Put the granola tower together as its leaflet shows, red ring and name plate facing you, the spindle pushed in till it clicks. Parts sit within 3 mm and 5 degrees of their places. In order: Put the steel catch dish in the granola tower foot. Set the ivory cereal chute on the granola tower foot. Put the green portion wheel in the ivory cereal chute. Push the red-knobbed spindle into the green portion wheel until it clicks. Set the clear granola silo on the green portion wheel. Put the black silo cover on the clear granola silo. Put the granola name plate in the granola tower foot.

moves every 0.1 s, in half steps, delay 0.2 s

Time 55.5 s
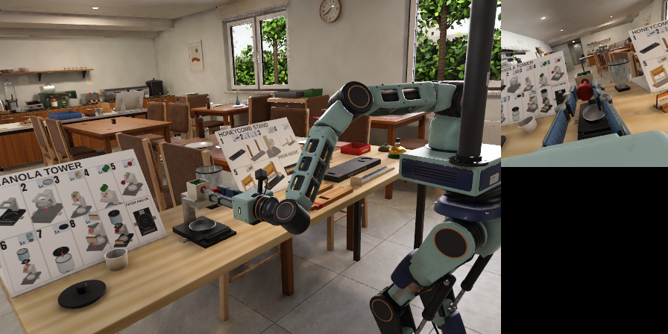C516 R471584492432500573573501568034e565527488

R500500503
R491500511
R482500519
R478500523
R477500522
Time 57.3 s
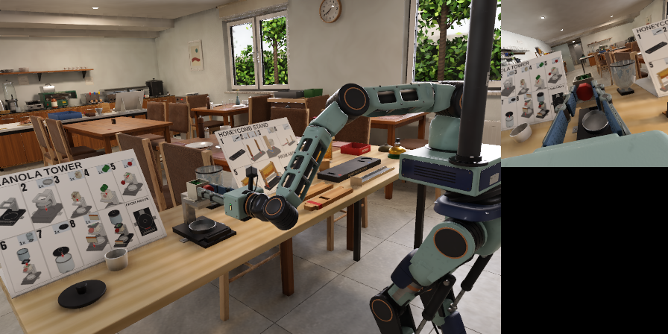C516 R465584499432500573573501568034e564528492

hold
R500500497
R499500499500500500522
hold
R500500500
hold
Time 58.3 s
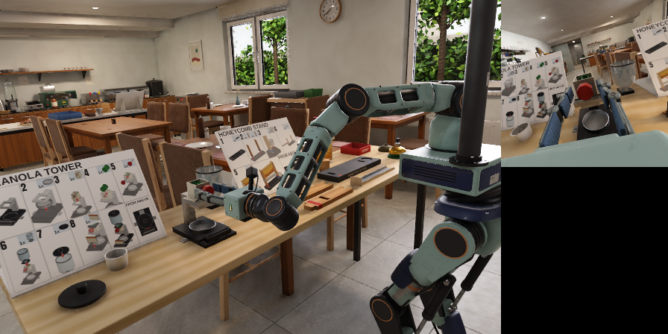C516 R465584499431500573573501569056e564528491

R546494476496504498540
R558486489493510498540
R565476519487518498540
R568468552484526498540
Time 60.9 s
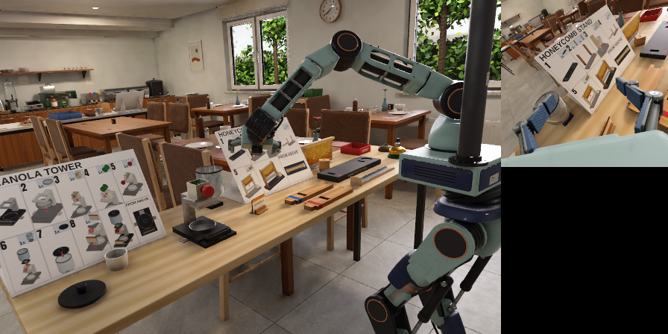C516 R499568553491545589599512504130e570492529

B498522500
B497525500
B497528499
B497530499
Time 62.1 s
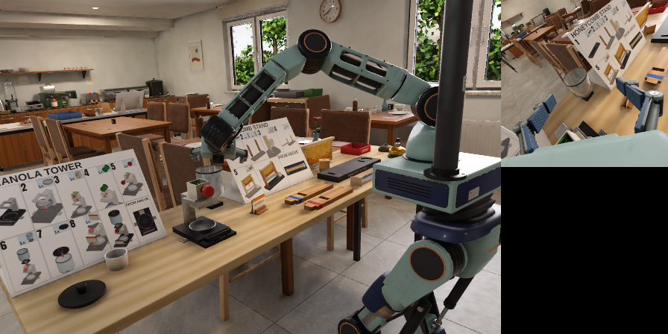C516 R470568529491545589599512504130e542492505

B496535500
B496533500
B497530500
B497526500
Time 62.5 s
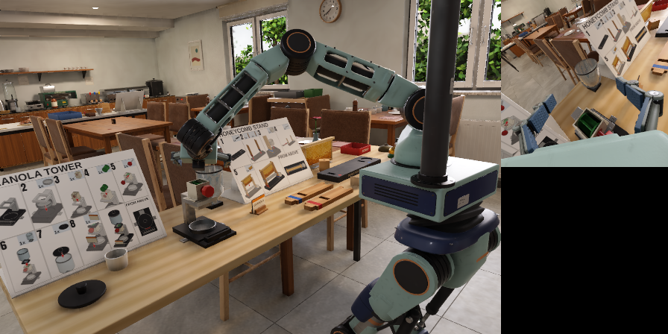C516 R458568519491545589599512504130e530492494

B498524500
B498521500
B498517500
B498513499
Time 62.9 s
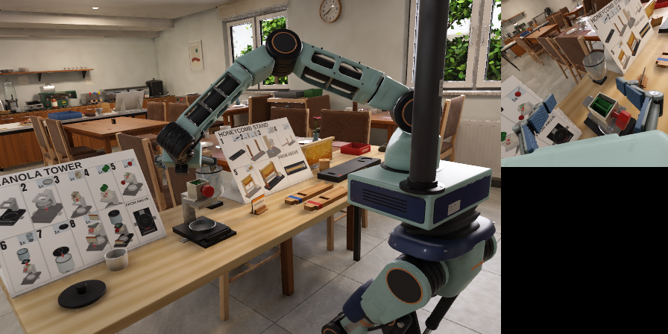C516 R448568511491545589599512504130e520492487

B499508499
B500504500
hold
hold
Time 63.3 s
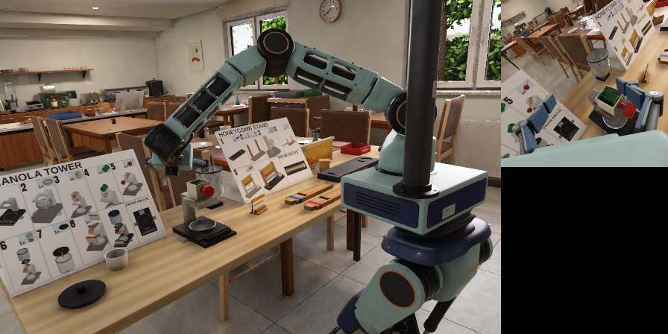C516 R444568507491545589599512504130e516492483

R502502514497504500500
R506504533493510498500
R508508558489516497500
R511512575484520498500
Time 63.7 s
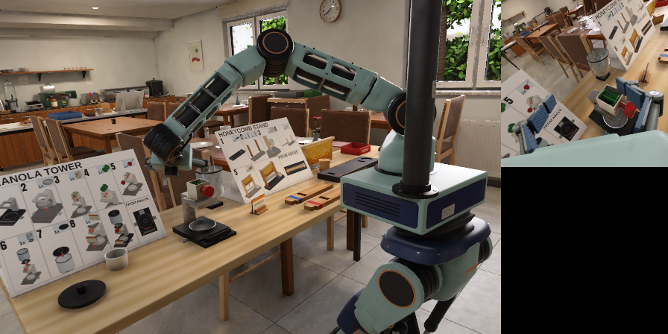C516 R444568508492546588599512503130e515492483

R516518590482524498500
R517522597480528497500
R517524599479528495500
R517524597480526497500
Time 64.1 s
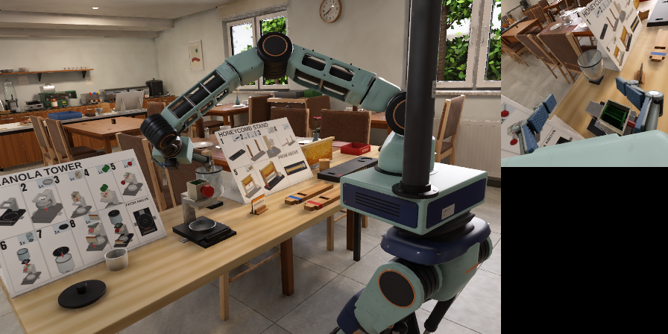C516 R447571524506555583599510486130e517494492

R516522590483524497500
R515518580484520498500
R511514558489516500500
R506508536494510500500
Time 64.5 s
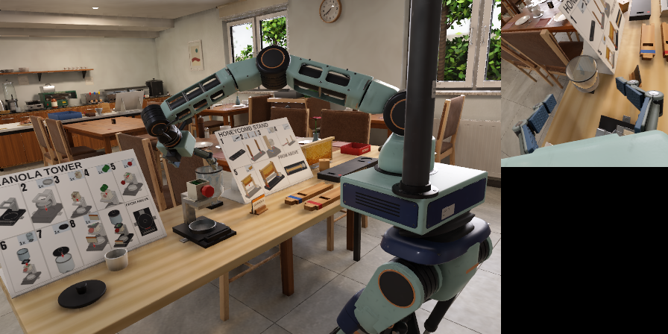C516 R451576545524567570594503465130e517503502

R501504516
R500500506500500500500
hold
hold
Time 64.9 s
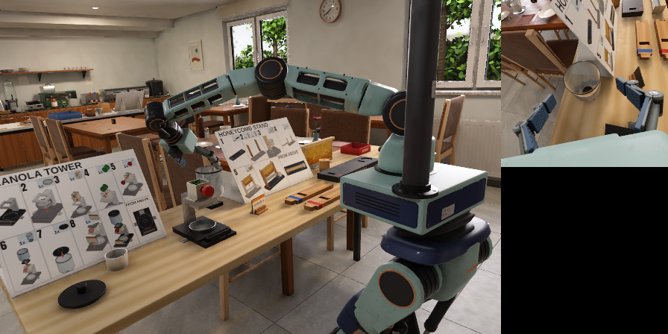C516 R452578554530571564590500457130e516508505

hold
R501512507501500501500
R502528517
R508538528
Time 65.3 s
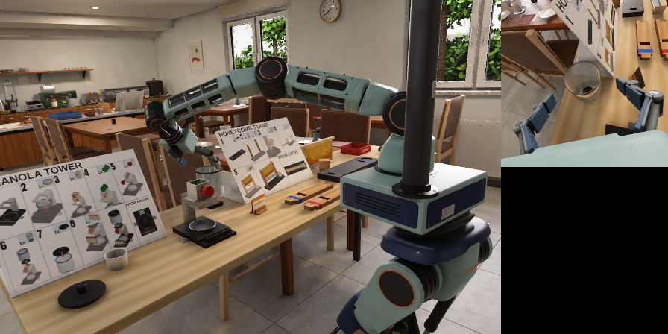C516 R452579554530571564590500457130e516508505

R513540534
R517540536
R516540534
R513536531
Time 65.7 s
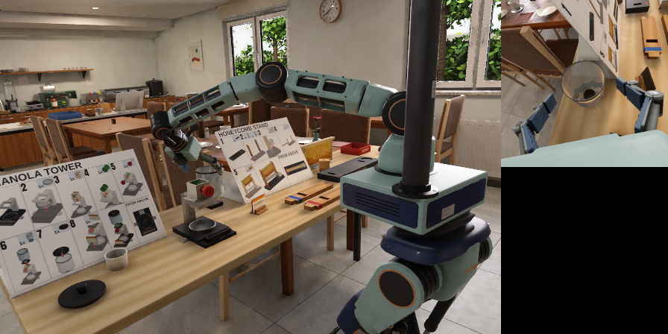C516 R455587561530571564590501457130e517511508

R512528527
R509522519
R507516513
R504508507
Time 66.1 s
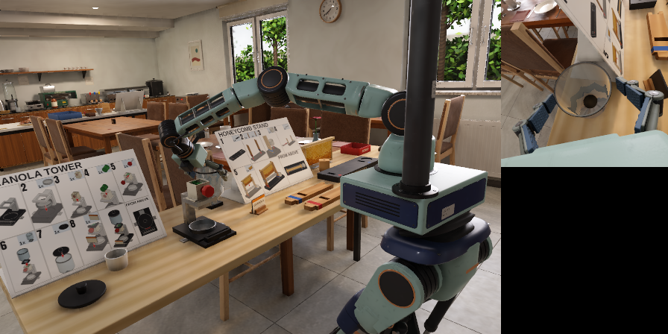C516 R458594567530571564590501457130e518514513

hold
hold
R499500501499500501460
R499500501499500501460
R500500500500500500460
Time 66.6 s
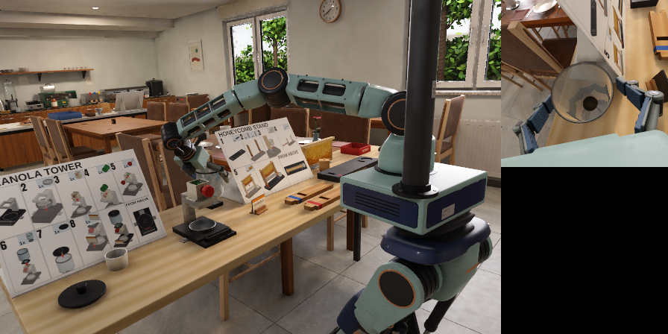C516 R458596569530571564590501457130e519515514

hold
hold
hold
R500500500500500500460
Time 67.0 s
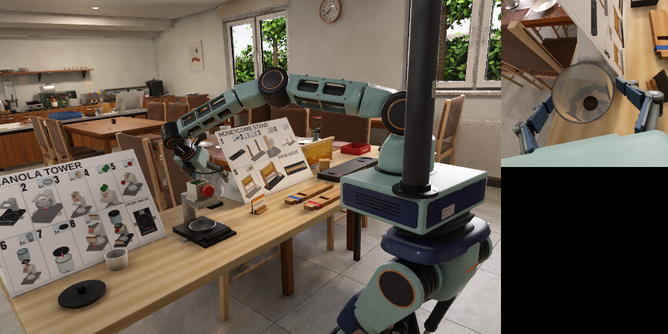C516 R458596569530571564590501457130e519515514

R500500500500500500469
hold
hold
hold
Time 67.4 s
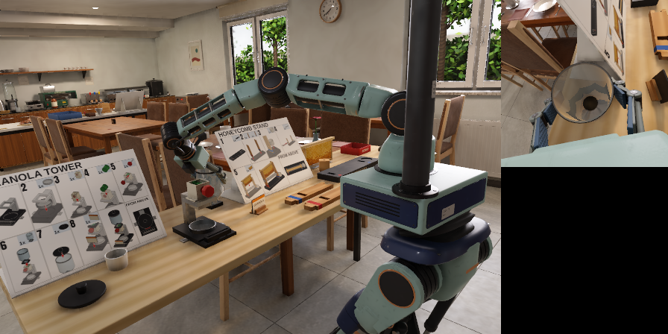C516 R458596569530571564590501457100e519515514

hold
R500480500
R499458496
R498438480500494500500
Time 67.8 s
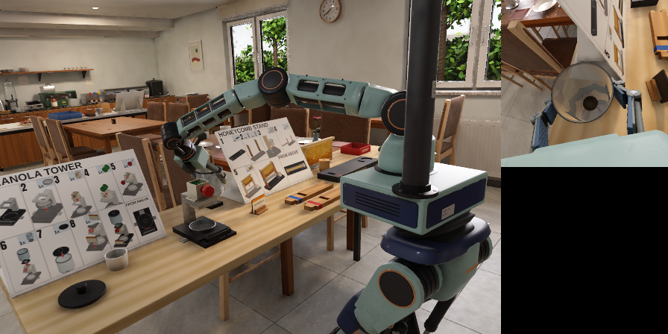C516 R458596569530571564590501457099e519515514

R495424463500488500500
R496414449499484499500
R494412442497482497500
R493414438497480497500
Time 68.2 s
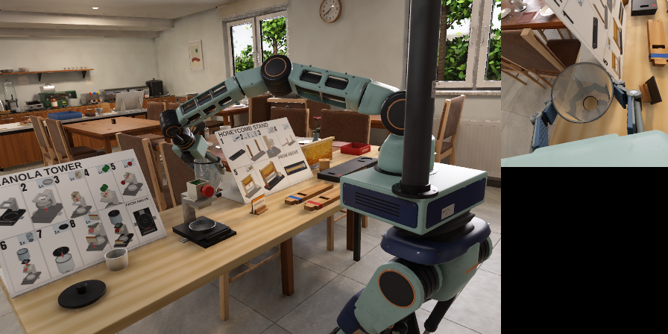C516 R458583564526571566592501462099e522505513

R493416435497478497500
R493418432497476497500
R492422428497474497500
R492430425497470497500
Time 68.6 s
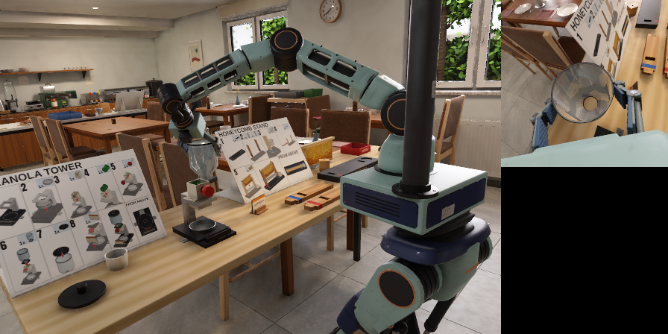C516 R456564551516572568597499478099e528488510

R491438421497466497500
R492452422497464497500
R492466428496464496500e530466491
R492478436496466496500
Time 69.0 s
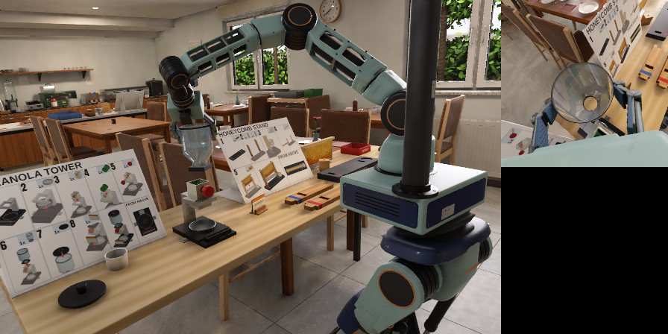C516 R454549534501572569600497501099e536474504

R492486445497466497500
R491492447497464497500
R491498453497464497500
R491504462496464496500
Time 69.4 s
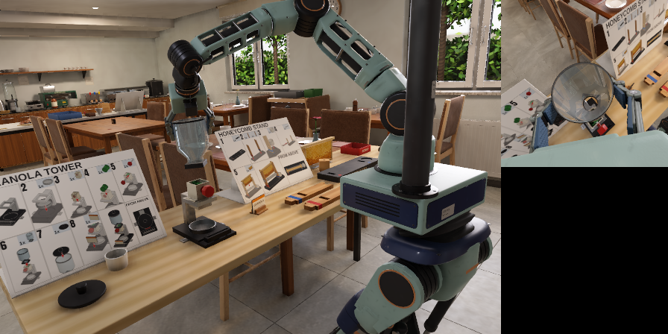C516 R452543519484574566596495529099e542467502

R491504467496462496500
R494506473496462498500
R495506480496464498500
R496506487496464496500
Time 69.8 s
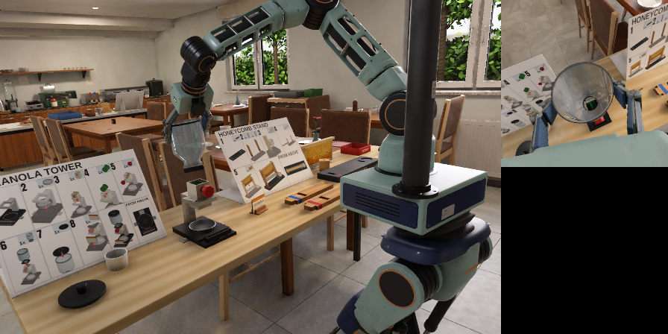C516 R450544510469576557583493555099e548463503

R496504493496464496500
R499502501497464497500
R503502509497464497500e541500538
R504502510496470498500
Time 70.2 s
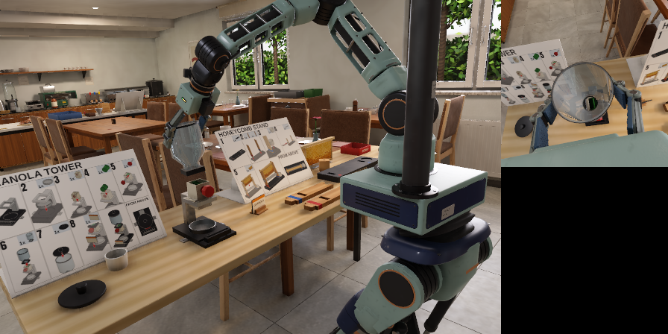C516 R449545507456578545565493576099e556461508

R504500510497480500500
R501500504499490499500
hold
hold
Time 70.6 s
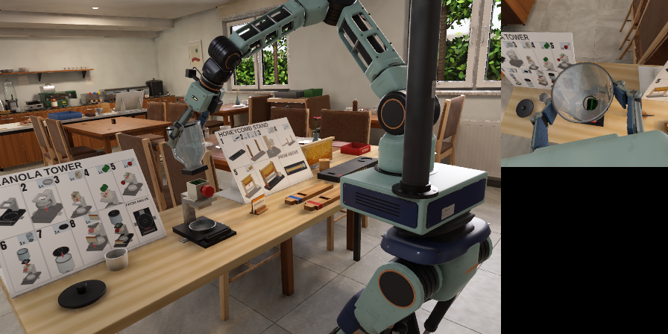C516 R450545509448579533546494588099e564461514

hold
hold
R499510501501500501500
R499520501
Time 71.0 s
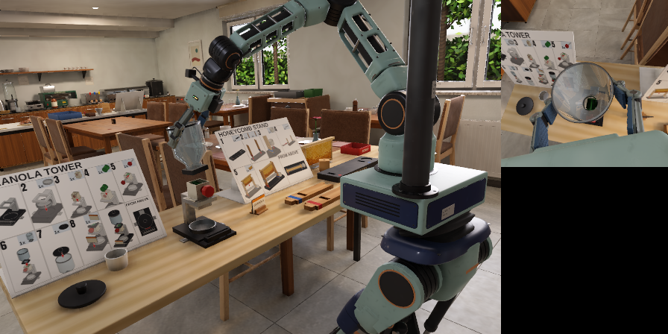C516 R450545509448580532545494589099e564461515

R499526501
R499526501
R500522500501502501500
R500514500
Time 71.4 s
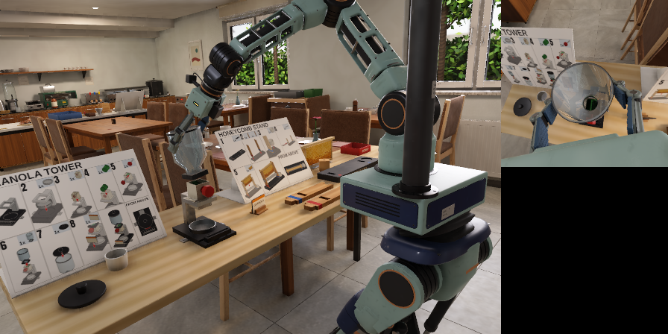C516 R449550509448579532545494589099e562462515

R501508499501500499500
R503506500
R508502500
R516502499
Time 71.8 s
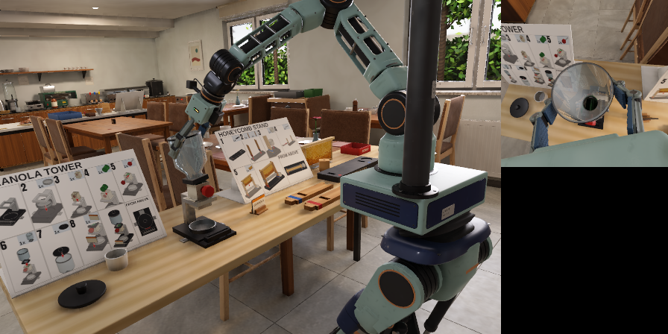C516 R449553509448579533546493589099e561463515

R513502499
R507502502
R507504502498500504500
R510504502501500510500
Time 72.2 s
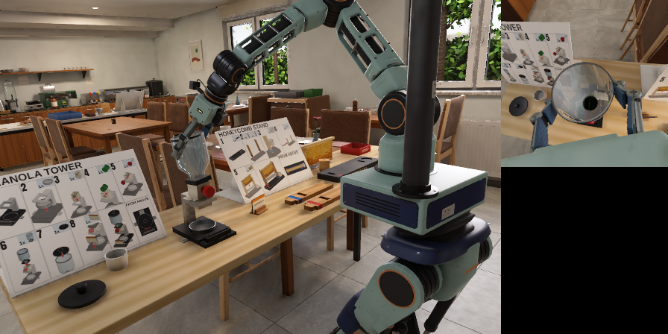C516 R451553509448578533546493589099e562462515

R511504500501500513500
R510506499500502511500
R507508499500500511500
R504508499501500510500
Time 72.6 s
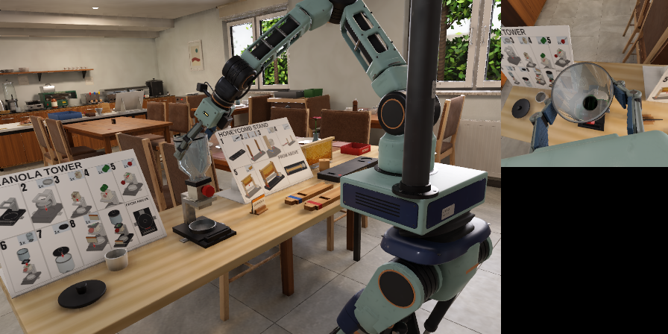C516 R453555510441574534546496589099e565460514

R504504499500500506500
hold
hold
hold
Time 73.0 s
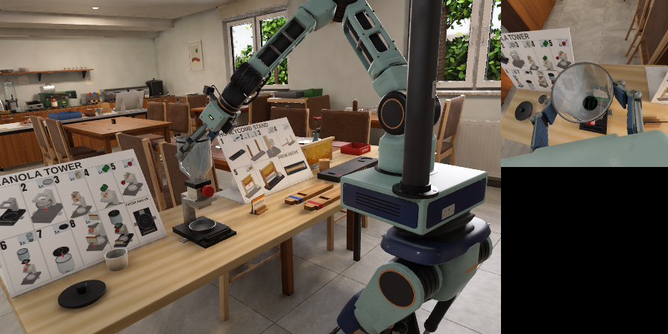C516 R454556509437570534546499589099e567459513

R500504500500500500522
hold
hold
hold
hold
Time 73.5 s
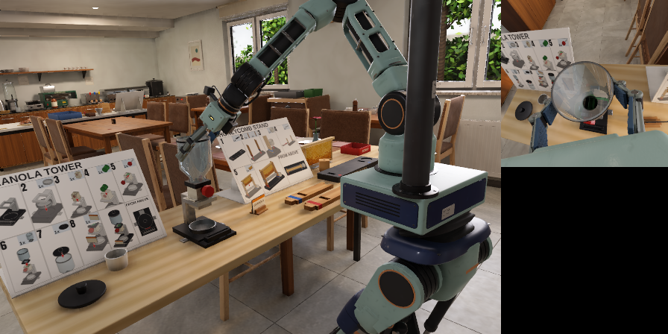C516 R454556509437570533546500589106e567459514

hold
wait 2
R514492492
R532484484
R547474474
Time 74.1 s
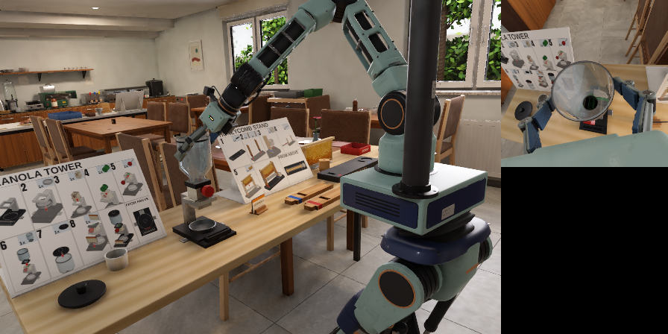C516 R454556509437570534546499589122e566459514

R556470472e555460453
R562470469e561458442
R558474465500500500460
R537498449499498499460
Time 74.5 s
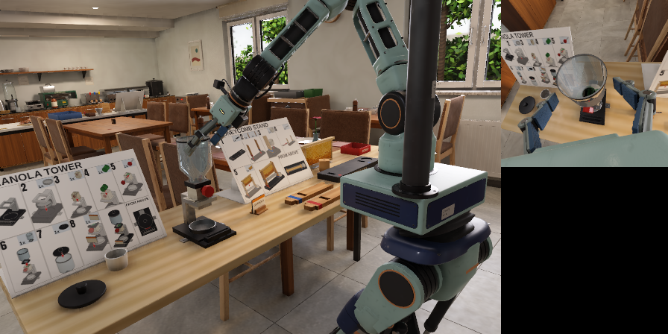C516 R464551504437570534546499589122e576452505

R513522432500498497460e479500487
R485540423500496497460e433524528
R470550421499494499460e406540543
R457556425499492499461e393550535
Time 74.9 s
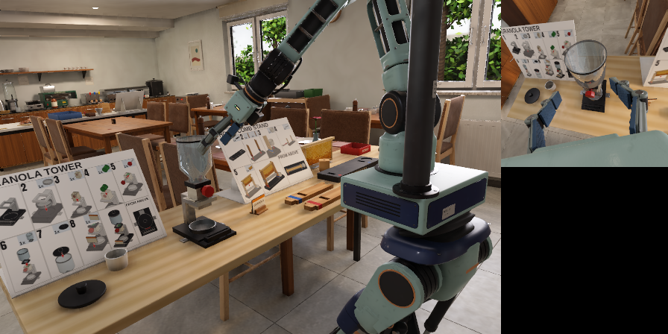C516 R472550493437570533545499589103e580447496

R451556428499490499500e393554521
R442554431499490499500e395560511
R438552438499490499500e404562503
R435552440499490499500e411564496
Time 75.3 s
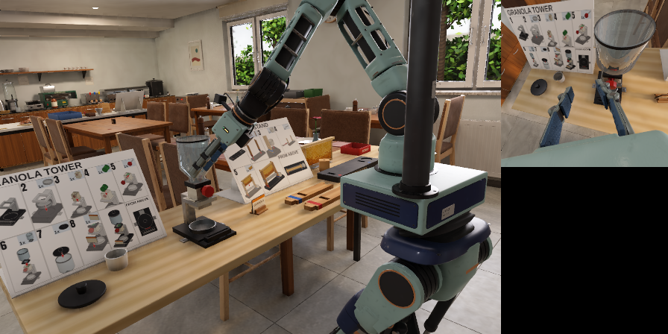C516 R463562477436571529541499591051e558457503

R432552443499488499500e418564489
R429552446499488499500e427564487
R429550449497488500500e434564483
R426550449499488501500e440564480
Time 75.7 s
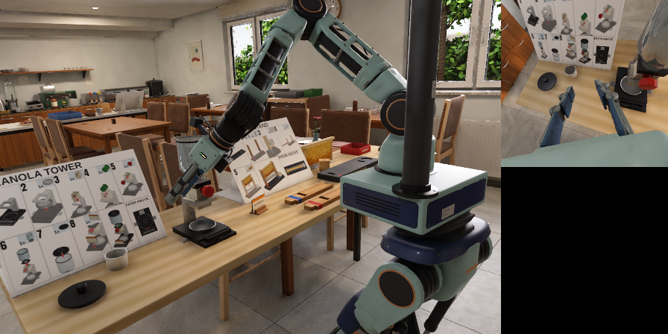C516 R448574463435572524534499594051e537471502

R425548450499488501500e444564476
R425548453497488500500e450564473
R425548453497488500500e454566472
R425548453497488500500e458568468
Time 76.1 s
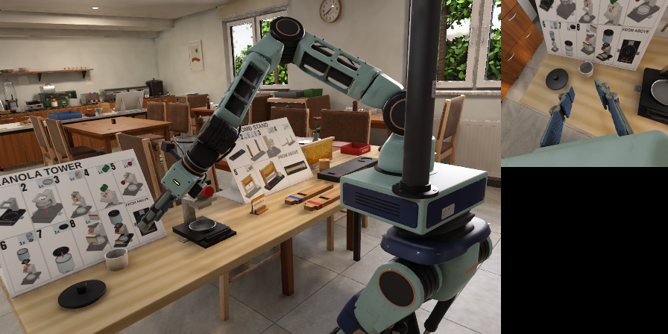C516 R432585452434573519526499596051e523486497

R423548451497488500500e461568462
R428544456497490500500e466566461
R436540459499490501500e473562463
R450530468499492501500
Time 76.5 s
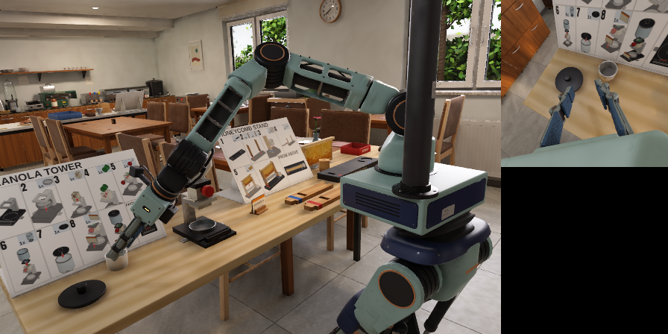C516 R416597441434574513518499598051e513501488

R465518481499494501500
R482504492
hold
hold
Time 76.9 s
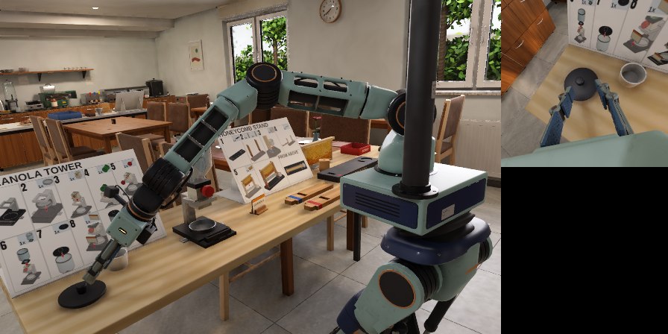C516 R405605434434575509513499599051e508512481

hold
hold
hold
hold
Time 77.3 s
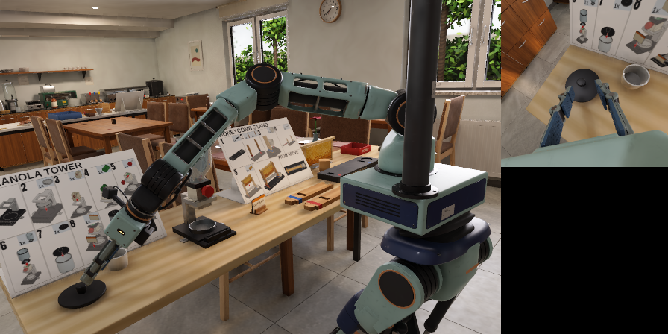C516 R404604434434574509512500599051e508513481

R489506497
R478512494
R470522492
R468526495
R473526498
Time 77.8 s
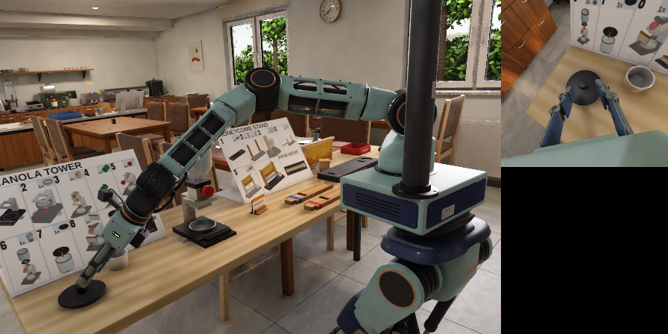C516 R401606433434574509513500599051e507515479

R479522501
R484516501
R490512501
R494506500
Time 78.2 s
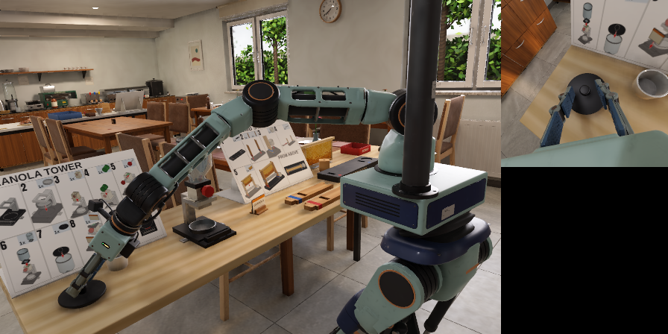C516 R395612433434574509513500599051e506522475

hold
hold
R500500500500500500460
R500500500500500500460
R500500500500500500460
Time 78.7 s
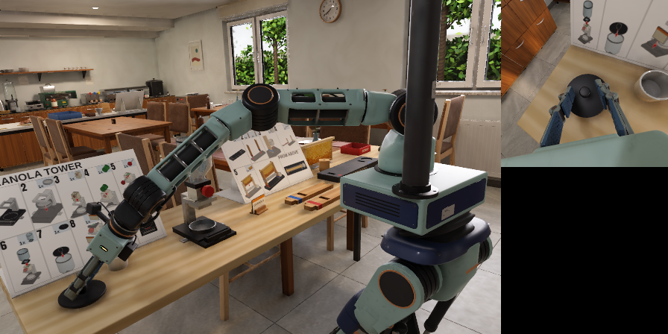C516 R394613433434574508513500599051e505524474

R501500499500500500465
hold
hold
hold
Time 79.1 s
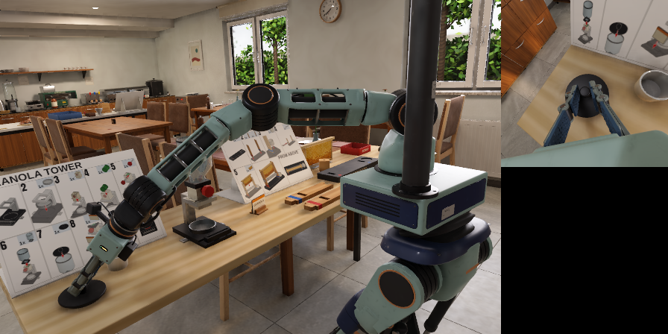C516 R394613433434574509513500599023e505524474

hold
hold
hold
R500480500
R503458503
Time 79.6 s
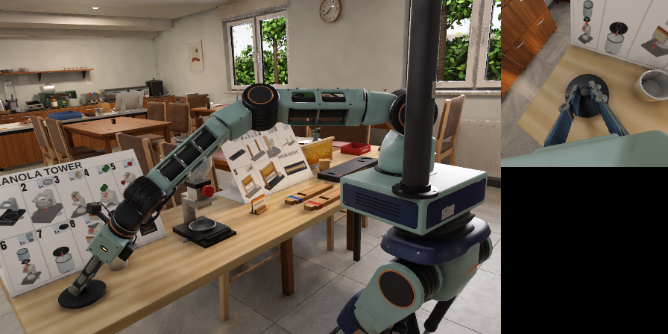C516 R394613433434574509513500599022e506524474

R511434512500502500500
R522422520500506500500
R530410529500508500500e519430540
R536406535500508500500
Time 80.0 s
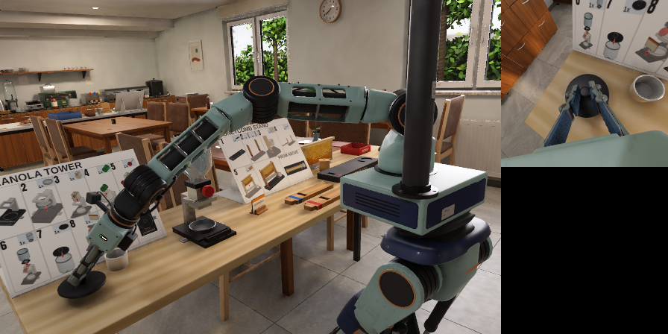C516 R395605434433574509513500599022e506518476

R537406539499508499500
R539408541500510497500
R538410543501510499500
R540412548501510499500
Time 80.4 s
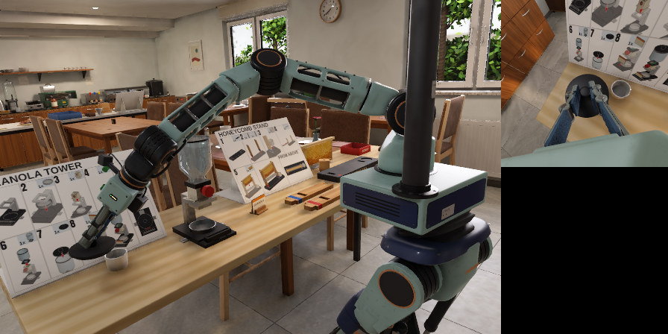C516 R403584441433574512519501598022e512501485

R541414552500510497500
R542416553499510499500e549442537
R544420558500512500500e551444537
R545422562501512499500
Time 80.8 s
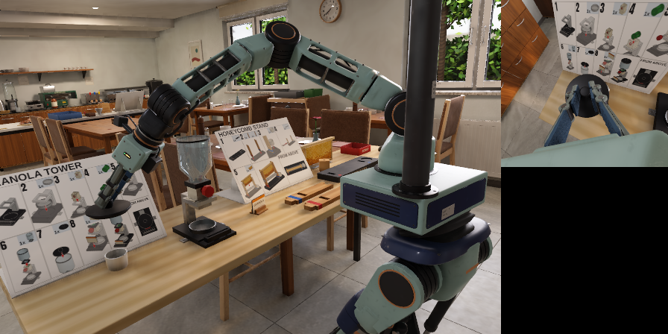C516 R412565451435574517526500597022e522485492

R546424563501512499500
R546428566500512500500
R549432569500512500500
R550436573500514497500
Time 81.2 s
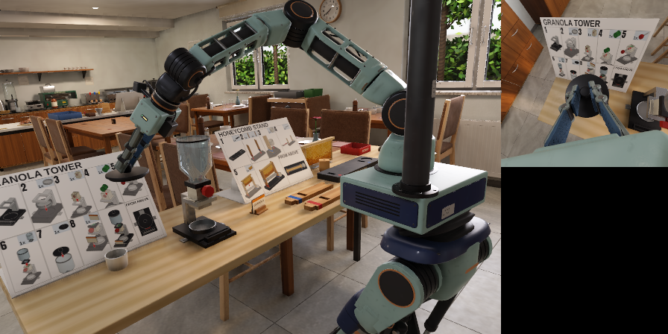C516 R422548464437574522533500594022e534473499

R553440576500516497500
R556446579500516500500e572464517
R557454581500516500500
R560462584501518499500
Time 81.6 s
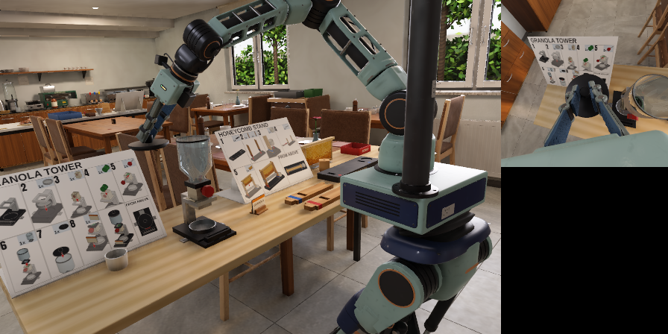C516 R434534479439574528542500591022e550462504

R563474584501520499500
R564488585500524500500
R558506572500528500500
R545520554500530497500
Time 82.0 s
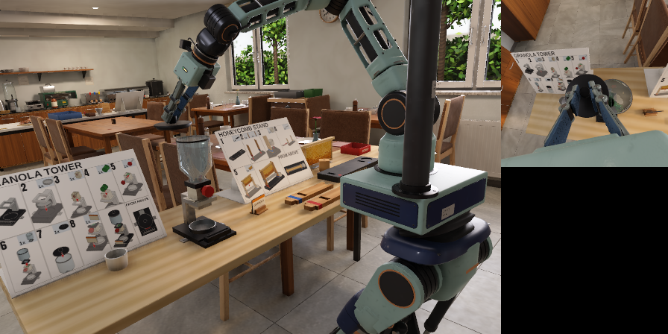C516 R449525499444574537555500583022e570453505

R519520526500528497500
R500512503501520499500
R493504496500512500500
R497500497500504500500
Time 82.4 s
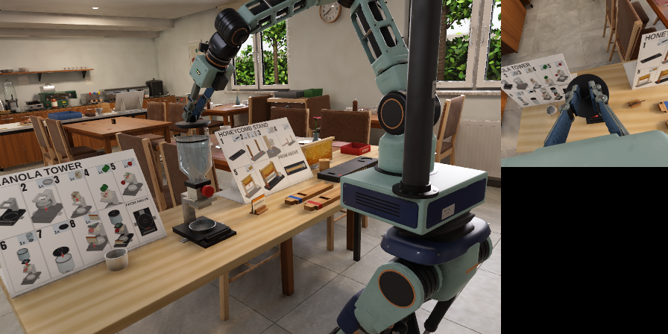C516 R457528509452575546570500572022e571452503

hold
hold
hold
R499514501
